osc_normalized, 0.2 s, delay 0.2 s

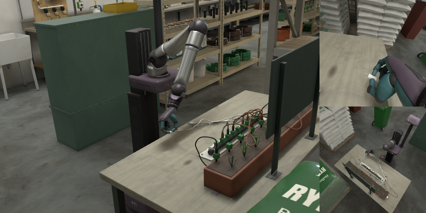R 415 -328 80, 40 -15 -90, -36 -93 0, 1, tips 18 35 106, 19 58 107, 7 45 62, -10 43 55, -22 42 51. Base. Camera 1393 -1466 845, -62 68 -38, 75 66 -6

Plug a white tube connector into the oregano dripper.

[0.000, 0.000, 0.000, 0.000, 0.000, 0.000, 1.00, 0.000, 0.000, 0.000, 0.000, 0.000, 0.000, 0.000, 0.000, 0.000, 0.000, 0.000, 0.000, 0.000, 0.000, 0.000, 0.000, 0.000, 0.000]
